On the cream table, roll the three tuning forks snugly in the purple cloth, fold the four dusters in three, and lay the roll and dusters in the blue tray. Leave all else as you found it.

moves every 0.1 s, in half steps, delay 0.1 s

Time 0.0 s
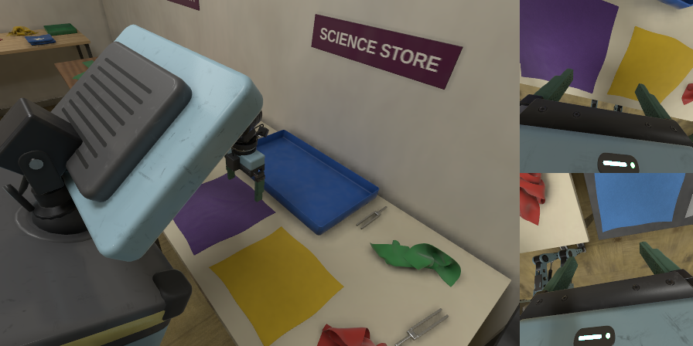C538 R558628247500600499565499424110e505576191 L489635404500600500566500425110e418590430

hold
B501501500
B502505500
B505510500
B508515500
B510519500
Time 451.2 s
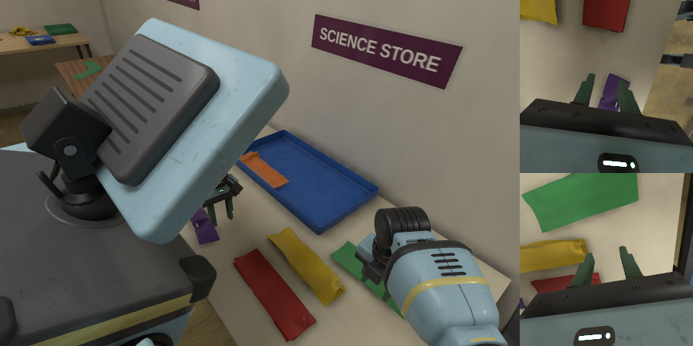C538 R565651337507600505560499420044e556595258 L474660396509598485416500446040e401603442

hold
B500502500
B500506500
B499511500
B499516500
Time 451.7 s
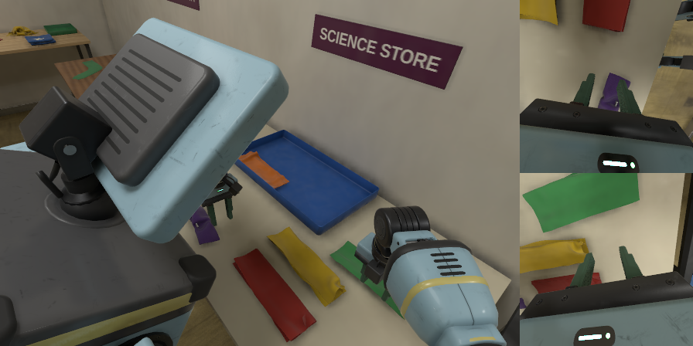C538 R564651338507600505560499420044e554595260 L473660397509599485416500446040e400603443

B499520500
B499523500
B499526500
B499529500
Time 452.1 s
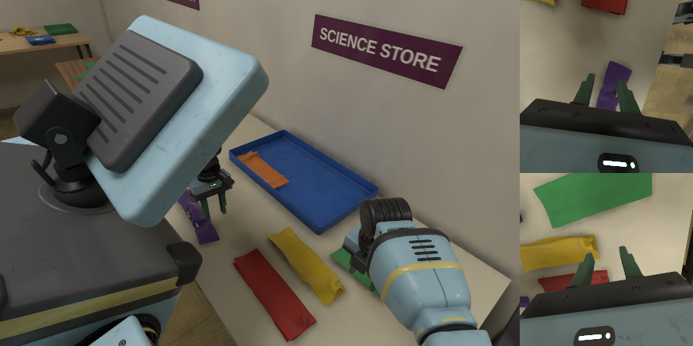C538 R558651345507600505560499420044e548595267 L466660404509598485416500446040e393603450

B498532500
B498535501
B498537501
B499538500
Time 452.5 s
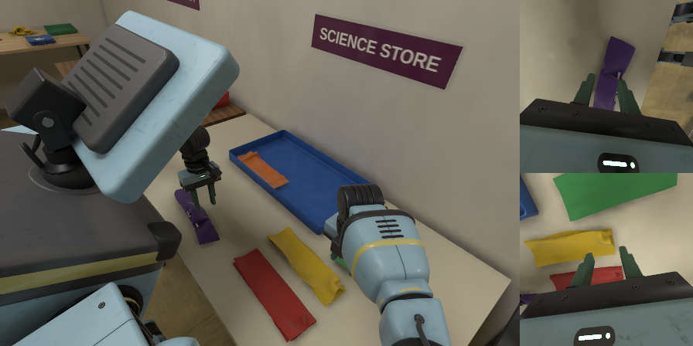C538 R548651355507600505560499420044e537595278 L456660414509598485416500446040e383603461

B499538500
B498538500
B498537500
B498537500
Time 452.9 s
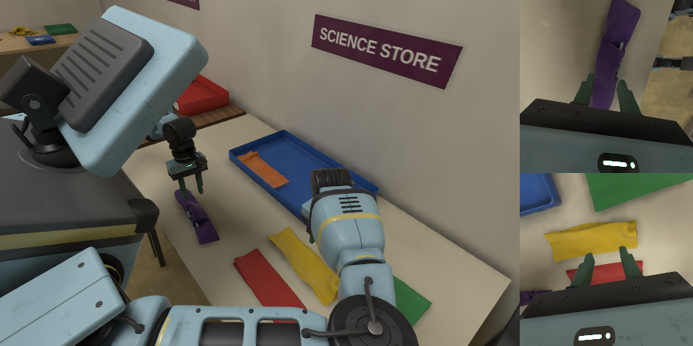C538 R537651367507600505560499420044e526595290 L445660426509598485416500446040e371603473

B498536500
B498534500
B499531500
B499528500
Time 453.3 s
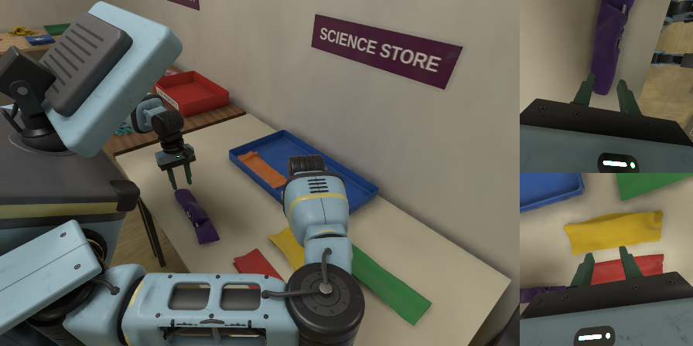C538 R525651379508600505560499420044e516595300 L433660438509598485416500446040e361603483

B499525500
B499521500
B499518501
B499514501
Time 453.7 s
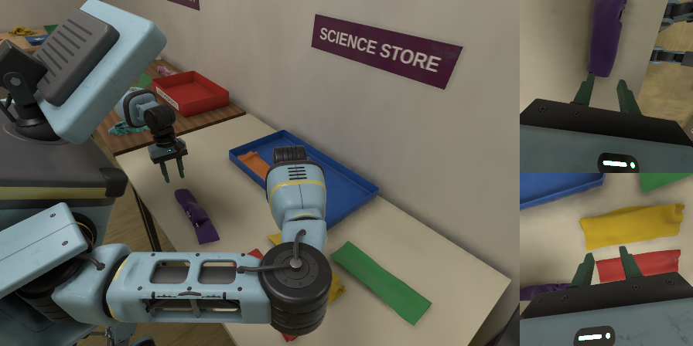C538 R518651386508600505560499420044e509595307 L426660445509598485416500446040e354603490

B499509500
B500504499
hold
hold
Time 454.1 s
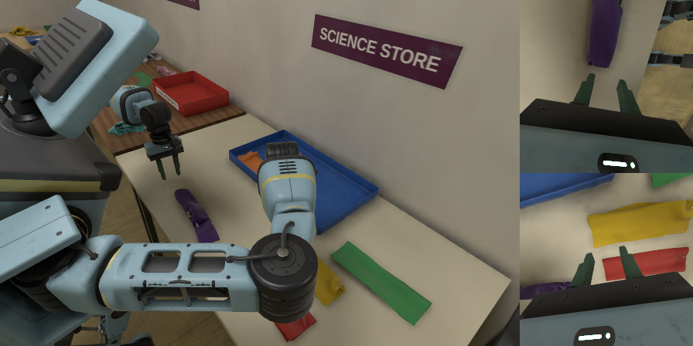C538 R516651388508600505560499420044e507595309 L425660447509598485416500446040e353603492

hold
hold
R495500498499492498503
R492500497501482497500
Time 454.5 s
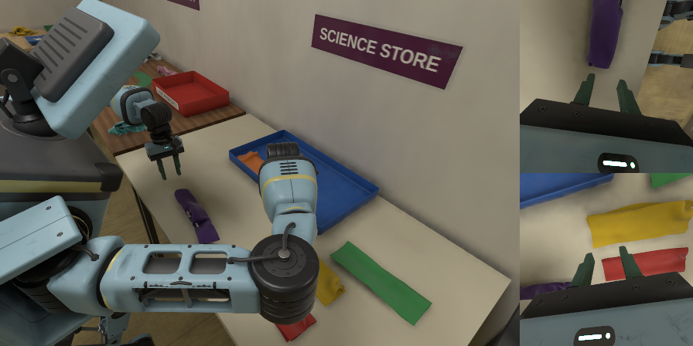C538 R517651388508600505561499421044e508595309 L425660447509598485416500446040e353603492

R488500496501476497500
R482502498501474497500
R478502500500472496500
R477502500500470496503
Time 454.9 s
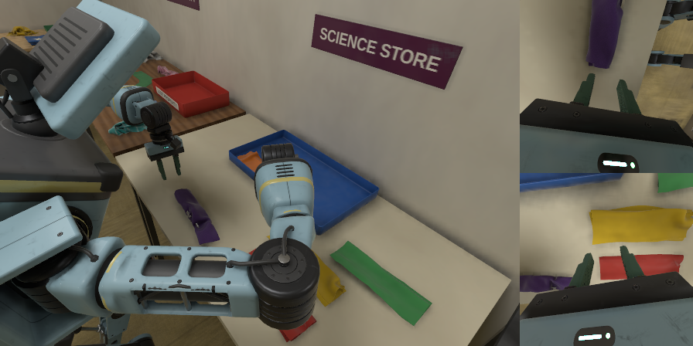C538 R513651387509599507576498435047e507596307 L425660447509598485416500446040e353603492

R474502499500466496500
R470504501500466496500
R467504502502464495500
R465504503502464495504e499496498
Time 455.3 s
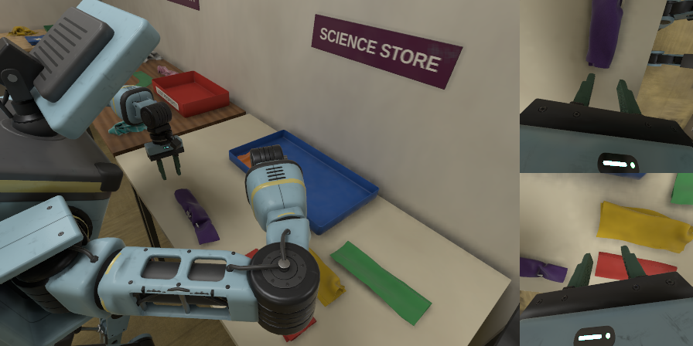C538 R508652387510599510588495453050e507597305 L425660447509598485416500446040e353603492

R465504503500464496500
R463502504500462496500
R459504505500462496500
R459506505500462496503
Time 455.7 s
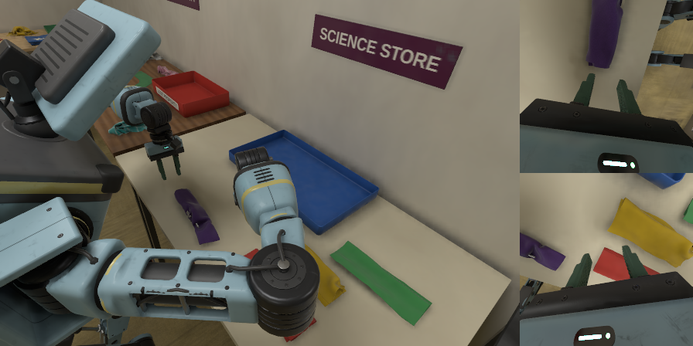C538 R500653388511598514598492480054e507596305 L425660447509598485416500446040e353604492

R458506508502462495500
R456504508503464497500
R456506508501464497500
R456506508500466496504e501498515
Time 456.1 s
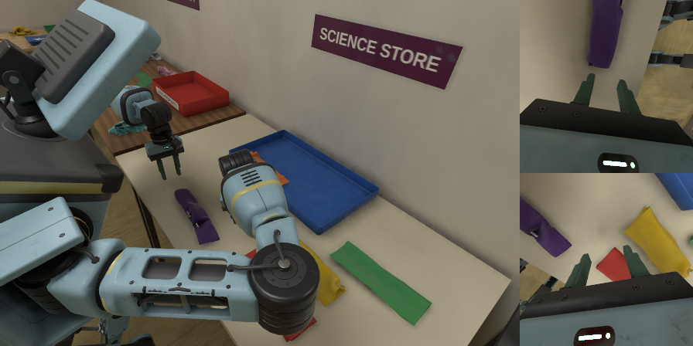C538 R490654390510598518599489507057e508597307 L425660447509598485416500446040e353604492

R454506509502468493500e501492515
R452508510505470490504
R445514513508474486500
R436520518512476480505
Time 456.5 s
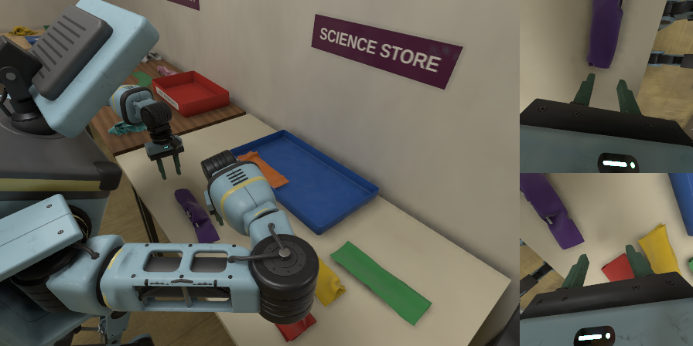C538 R480656392511597522594482530065e508597312 L425660447509598485416500446040e353603492

R428522525513478478500
R423526529513478478505
R425526529512478480500e492518585
R429526527513482482504e486518587
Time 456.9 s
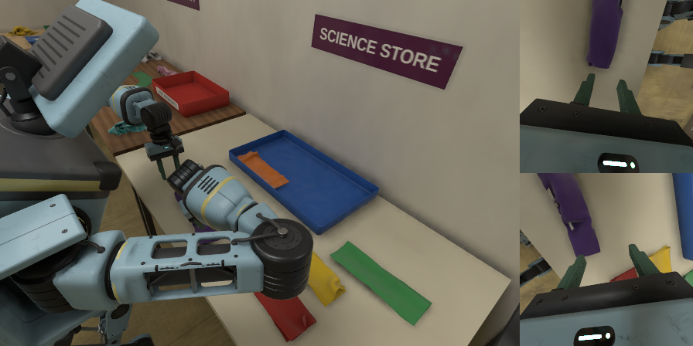C538 R463661398523591535582463543075e507601327 L425660447509598485416500446040e353603492

R440522523509486484500
R455516517506488489500
R476510509504492494500
hold
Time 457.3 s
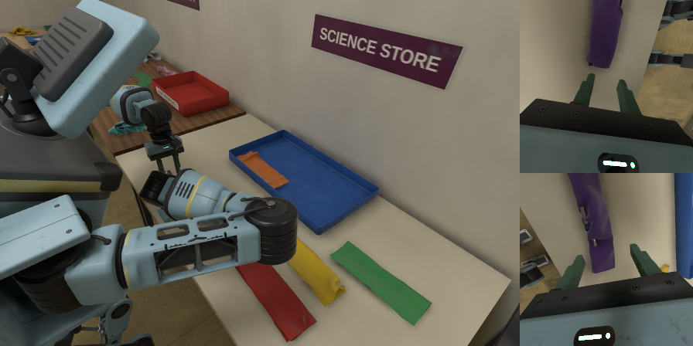C538 R454665402527587542575454548079e504605340 L425660447509598485416500446040e353603492

hold
R500500500
R500500500498502501500 L500500500500500500507
R505500496492504507500 L504502499
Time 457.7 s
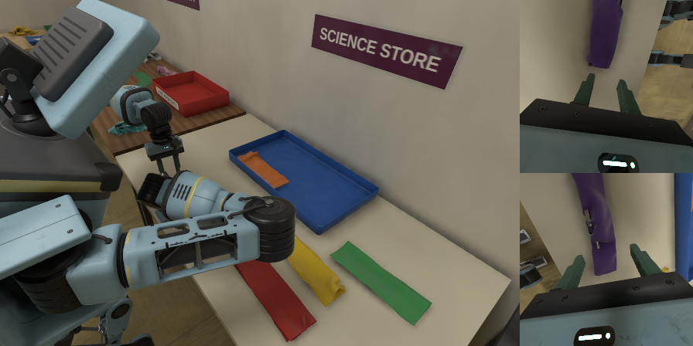C538 R453665402527586543574453548079e504605341 L425660447509598485416500446040e353603492

R512502491487508516500 L507506497503498501508
R517502487482512520500 L509510496505498502500
R516504485480512521500 L511512496506498504506
R514506486481512522500 L511514496
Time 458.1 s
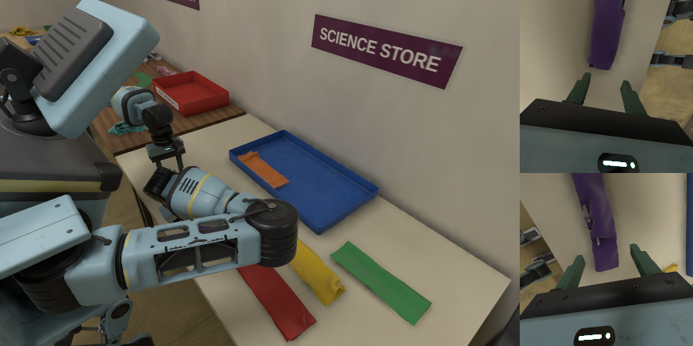C538 R456665400520593531582467547079e505604336 L426661446508599488417500445060e356604491

R514508486479512523500 L510516494503498503507
R515506488481512522500 L510518494505498502500
R515508488482510520500 L511518496505498502506
R513510489485508517500 L509520496
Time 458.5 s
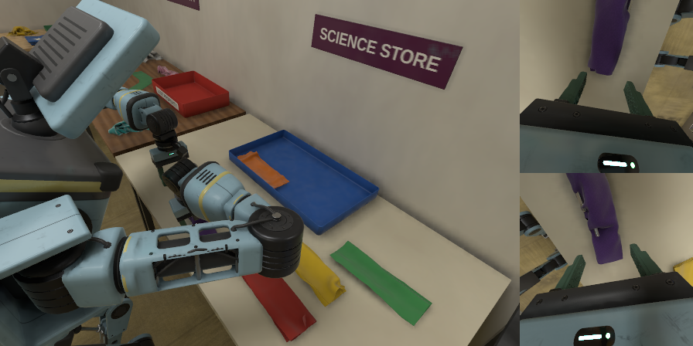C538 R459667397506598516590488543079e506604331 L429665445506599491417500444073e361605490

R512512491488508513500 L507522497503500501505
R509512495491506510500 L507522495503500501500
R505514496496504506500 L507522495
R501522497e498508501 L504526499
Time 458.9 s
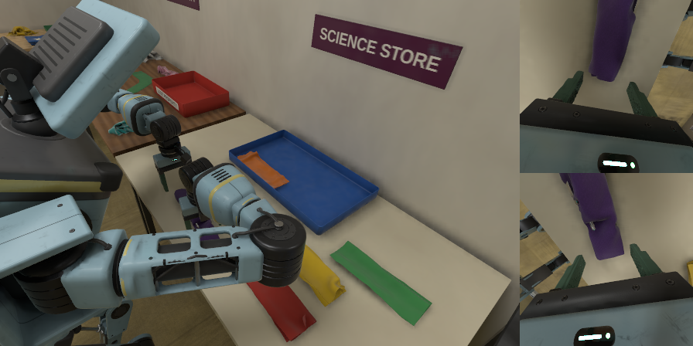C538 R461669395497600508592500539079e506606329 L431670444505600493418500443078e364608490

R502532499500500500500e499510503 L504532499
R502534499 L501530497
R500528500 L501524497
R500516500 L502514499
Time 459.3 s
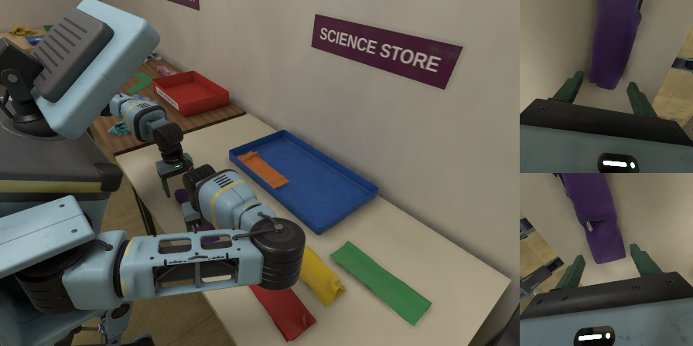C538 R461676395497600508592500539079e506609329 L431676444505600493418500443078e365611489

hold
hold
hold
hold
R500504500500500500496 L499502498
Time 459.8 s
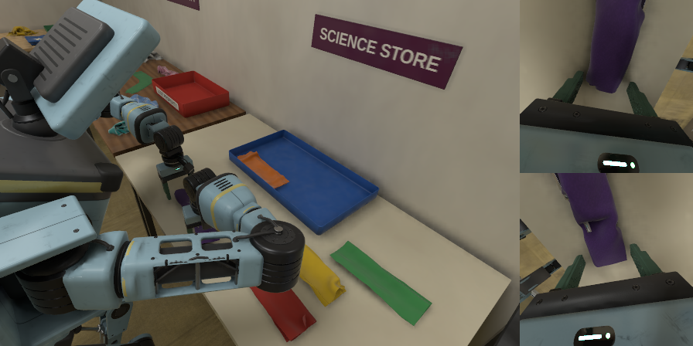C538 R461677395497600508592500539079e506609329 L431677443505600493418500443078e365611489

R500508500500500500494 L497506497500500500496
R499510498 L496508495
R499508498 L498506494
L499504496
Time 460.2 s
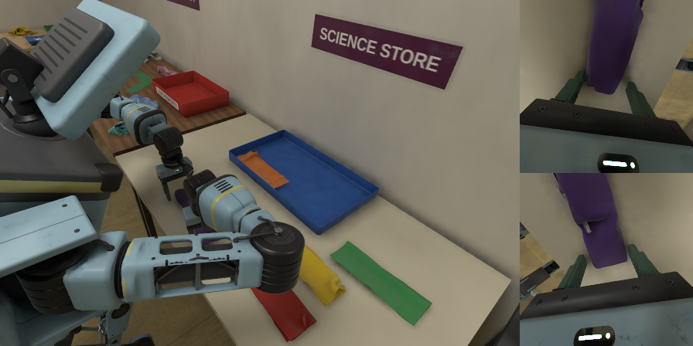C538 R461679395497600508592500539073e506610329 L431678443505600493418500443074e365612489

R500502500
hold
hold
R500500500500500500497 L500500500500500500497
hold
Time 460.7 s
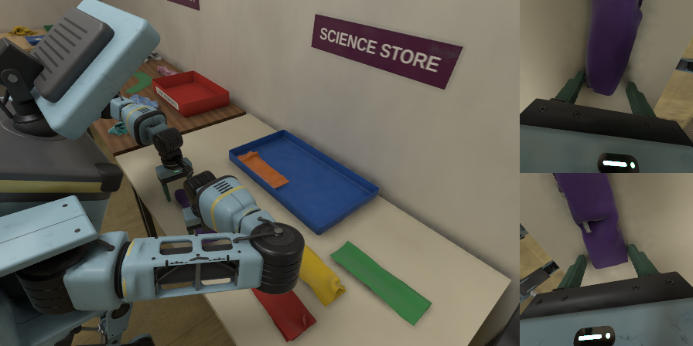C538 R461679395497600508592500539070e506610329 L431679442505600493418500443074e365612489

R500500500500500500497
L500500500500500500497
hold
hold
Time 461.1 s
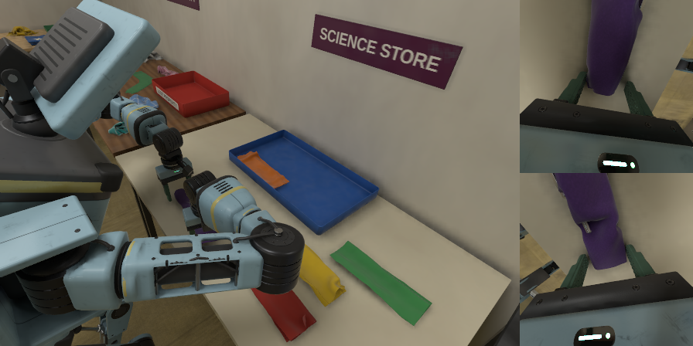C538 R461679395497600508592500539067e506610329 L431679442505600493418500443068e365612489

R500500500500500500497 L500500500500500500497
hold
R500500500500500500497 L500500500500500500497
hold
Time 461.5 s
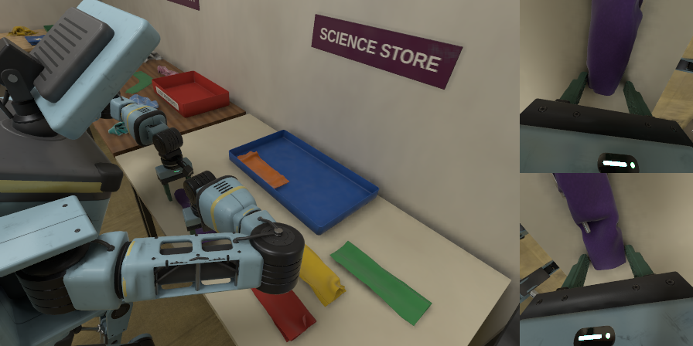C538 R461679395497600508592500539061e506610329 L431679442505600493418500443062e365612489

R500500500500500500497 L500500500500500500497
hold
R500500500500500500497 L500500500500500500497
hold
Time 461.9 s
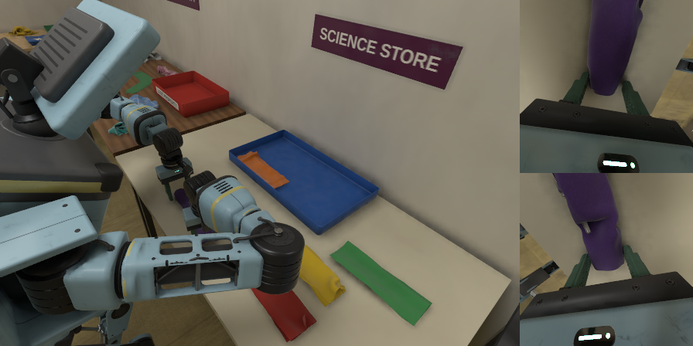C538 R461679395497600508592500539055e506610329 L431679442505600493418500443056e365612489

R500500500500500500497 L500500500500500500497
hold
R500500500500500500497 L500500500500500500497
hold
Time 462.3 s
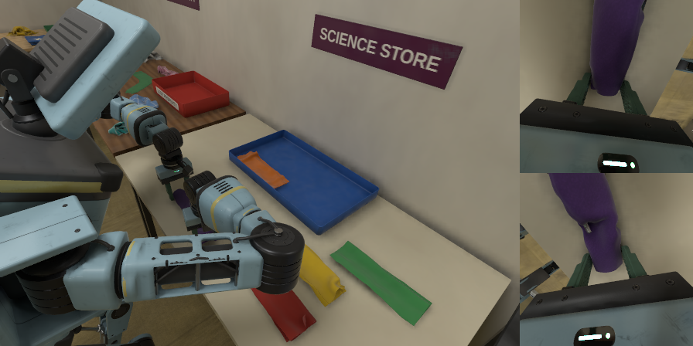C538 R461679395497600508592500539049e506610329 L431679442505600493418500443050e365612489

R500500500500500500497 L500500500500500500497
hold
hold
hold
R500500500500500500497 L500500500500500500497
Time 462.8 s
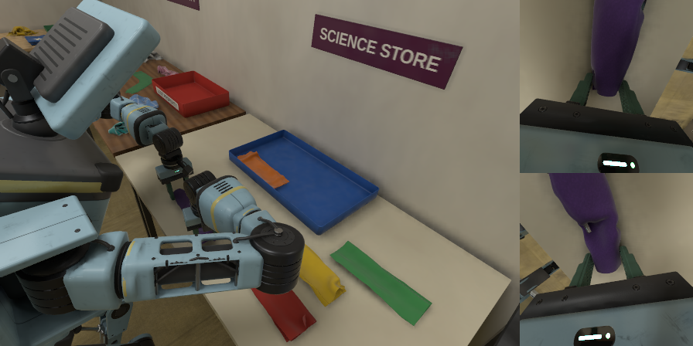C538 R461679395497600508592500539046e506610329 L431679442505600493418500443047e365612489

hold
R500500500500500500497 L500500500500500500497
hold
R500500500500500500497 L500500500500500500497
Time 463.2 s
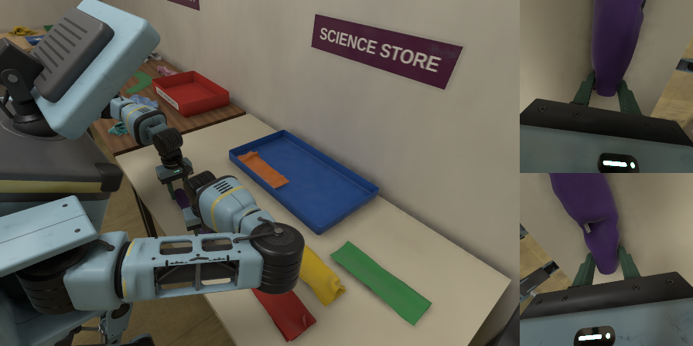C538 R461679395497600508592500539040e506610329 L431679442505600493418500443041e365612489

hold
hold
hold
hold
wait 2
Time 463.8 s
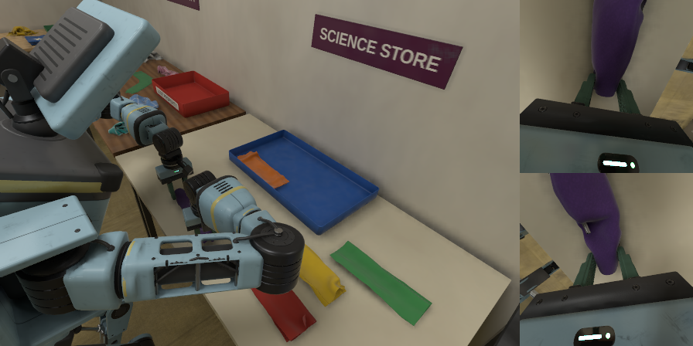C538 R461679395497600508592500539037e506610329 L431679442505600493418500443038e365612489

hold
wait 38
R500500500500500500497 L500500500500500500497
hold
R500500500500500500497 L500500500500500500497
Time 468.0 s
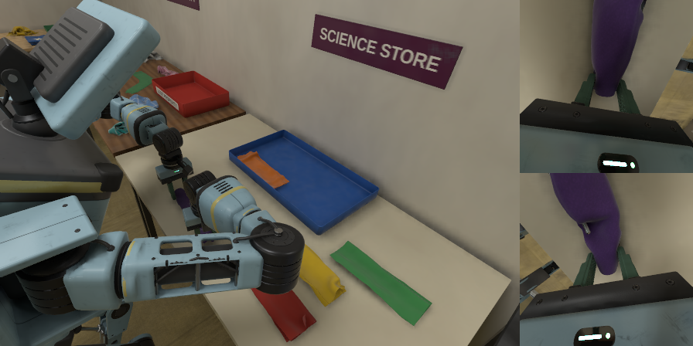C538 R461679395497600508592500539034e506610329 L431679442505600493418500443036e365612489

hold
R500500500500500500497 L500500500500500500497
hold
L500500500500500500497
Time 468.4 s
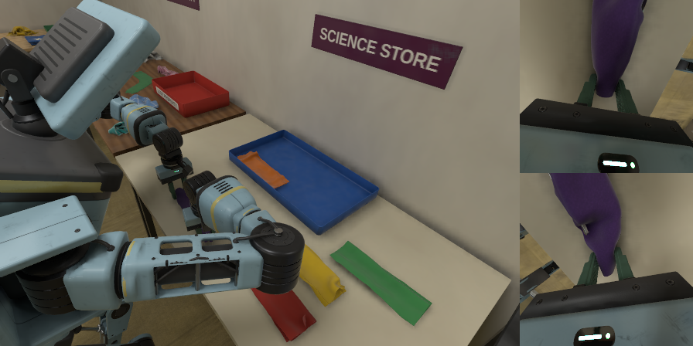C538 R461679395497600508592500539028e506610329 L431679442505600493418500443033e365612489

hold
hold
hold
hold
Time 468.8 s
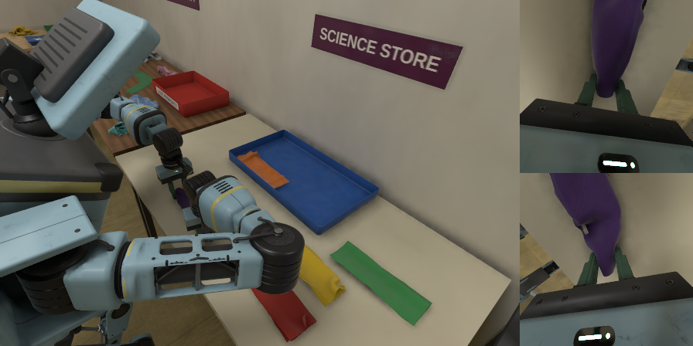C538 R461679395497600508592500539028e506610329 L431679442505600493418500443033e365612489

hold
L500502500500500500497
hold
hold
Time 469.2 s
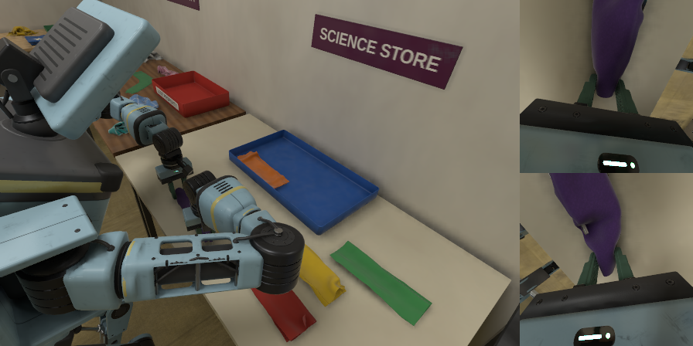C538 R461679395497600508592500539028e506610329 L431679442506600493418501443033e365612489

hold
L500500500501500502497
hold
L500500500500500500497
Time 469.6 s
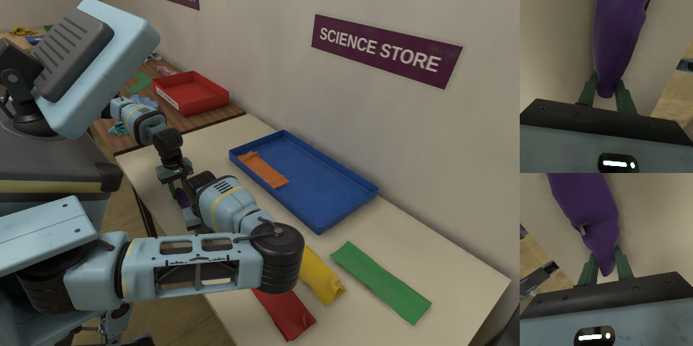C538 R461679395497600508592500539028e506610329 L431679442505600493418500443031e365612489

hold
hold
L500502500
hold
hold
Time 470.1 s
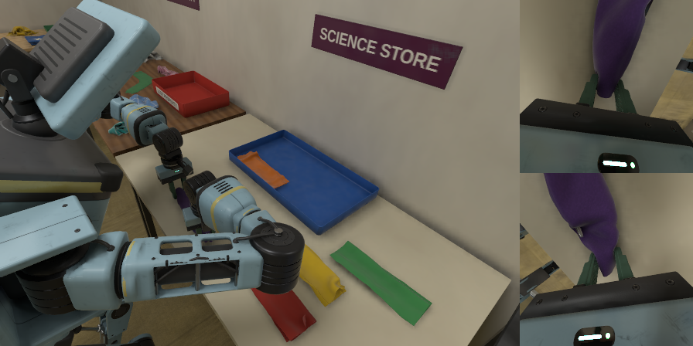C538 R461679395497600508592500539028e506610329 L431679443505600493418501443030e365612489

hold
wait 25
R500500500500500500497 L500502500498500501497
hold
R500500500500500500497 L500502500500500500497
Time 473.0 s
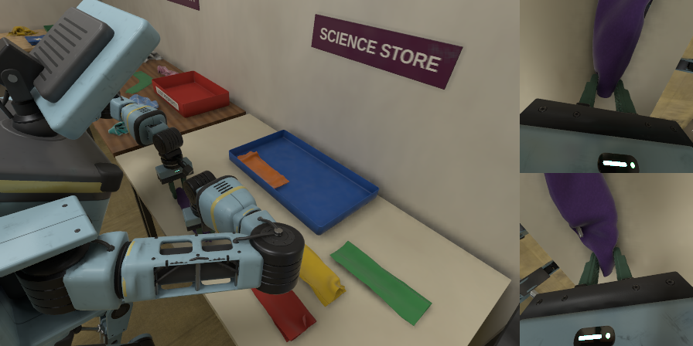C538 R461679395497600508592500539022e506610329 L431679443505600493418500443029e365612489

hold
R500500500500500500497
hold
R500500500500500500497
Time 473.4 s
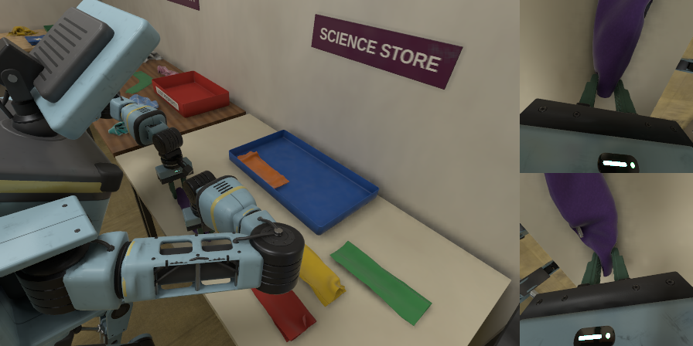C538 R461679395497600508592500539016e506610329 L431679443506600493418501443029e365612489

hold
R500500500500500500497
hold
R501500502500500500497
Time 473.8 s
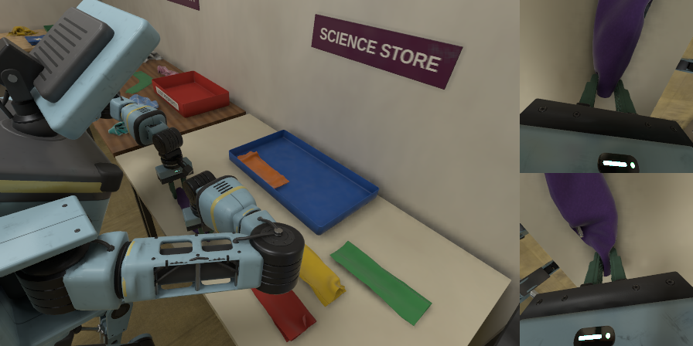C538 R461679395497600508592500539013e506610329 L431679443506600493418501443029e365612489

hold
R500500500500500500497
hold
R500500500500500500497
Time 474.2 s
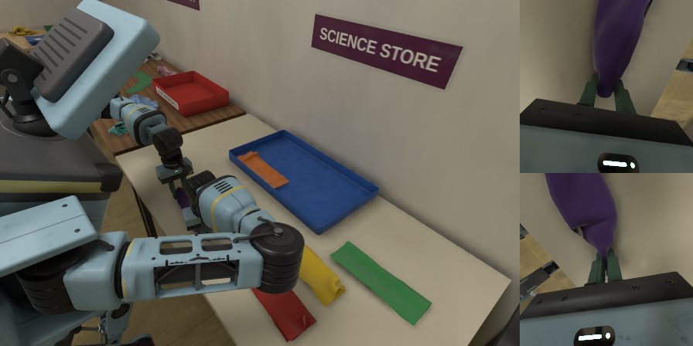C538 R461679395497600508592500539006e506610329 L431679443506600493418501443029e365612489

hold
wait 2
R502498499500498500500 L498500501
R502496499500496500507 L498496501
R504492499500494500500 L500494500501500502497
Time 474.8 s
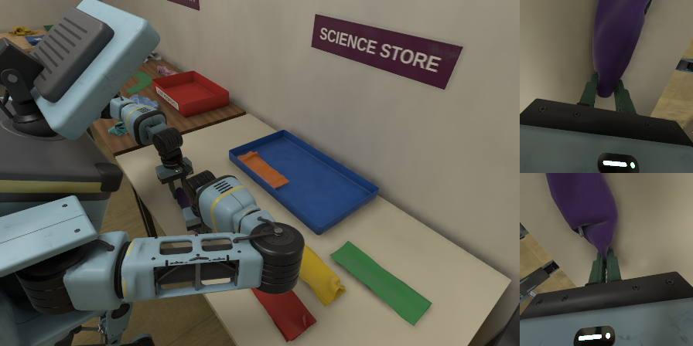C538 R461679395497600508592500540004e506610329 L431678443505600493418500443028e364612489

R504490499500494500500 L500490500e504488500
R504490499500494500500 L501488502500500500497e501486502
R504488499500492500500 L501488502
R504488499500492500500 L500490500500500500497
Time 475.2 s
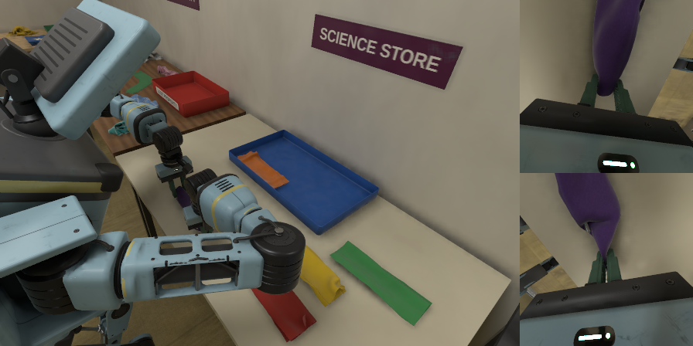C538 R462677395496600508590500544005e506609328 L431677443505600493418500443028e365610489

R504488499500492500500 L500488500
R504488499500492500500 L500488500
R506488498500492500500 L499488503500502500500
R504490499500492500500 L499488503
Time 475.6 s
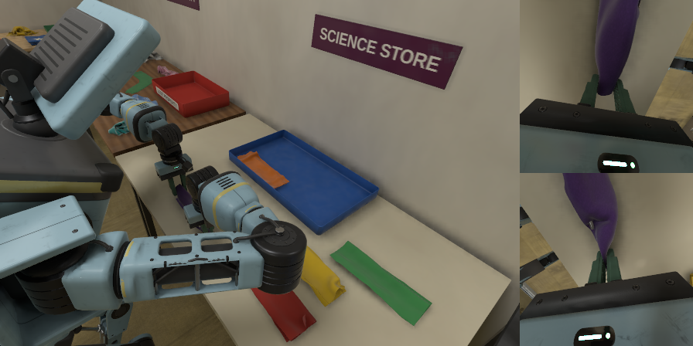C538 R463674395496600508587500549005e507607327 L431674443505600493418500443027e365609489

R504490499500492500500 L500488500
R504490499500494500500 L500490500
R503492497500496500500 L500492500501500502500
hold
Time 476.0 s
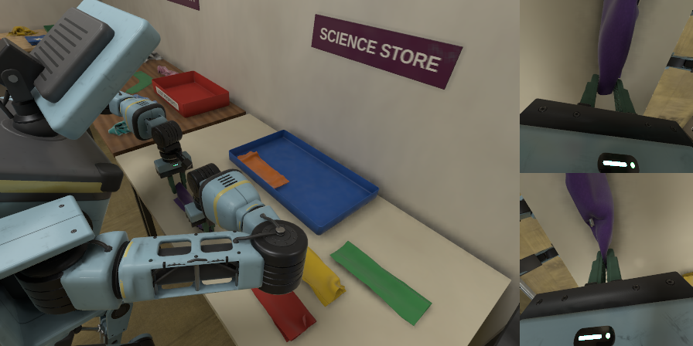C538 R463672394495600507584500553005e507606326 L431672443505600493417500444027e365608489

R500498500
R500498500
hold
hold
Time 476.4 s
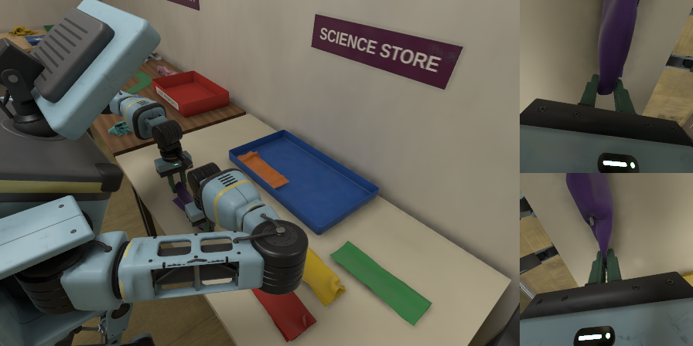C538 R464672394495600507584500554005e507606326 L431672443504600493417499444027e365608489

R501498497
R503498497
R504500494 L498498501
R504500494
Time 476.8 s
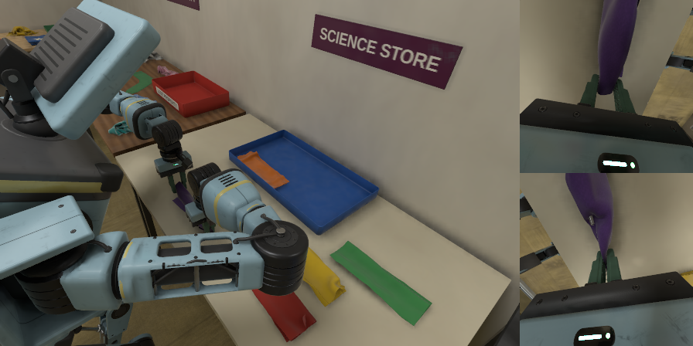C538 R464672394495600507584500554005e507606325 L431672443504600493417500444027e365608489

R503498492
R503498492
R505498492 L499498503
R506500493
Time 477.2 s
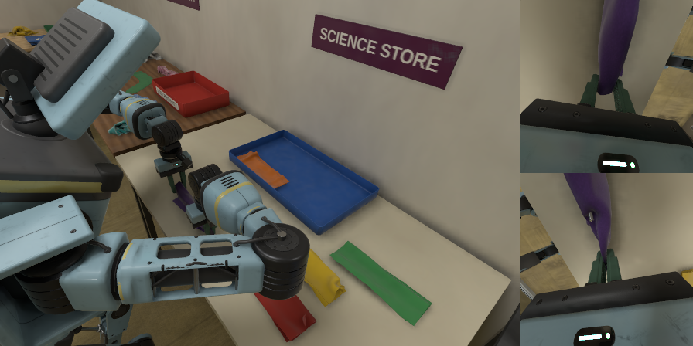C538 R465672392495600508584500554005e507606324 L431672443504600493417500444027e365608489

R504500494
R504500494 L499500503500500500497
hold
hold
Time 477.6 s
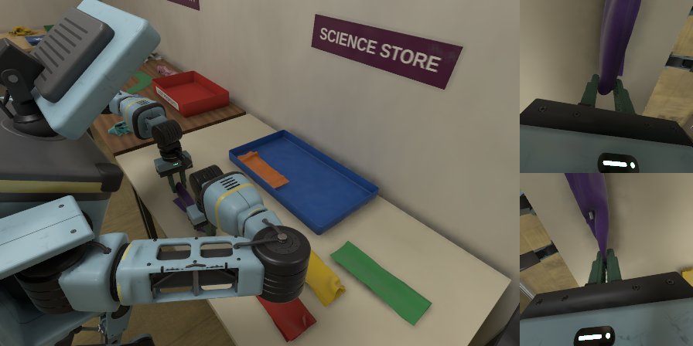C538 R465672392495600508584500554005e507606322 L431672443505600492417500444026e364608489

L499498503501500502497
hold
L499498503502500499500
hold
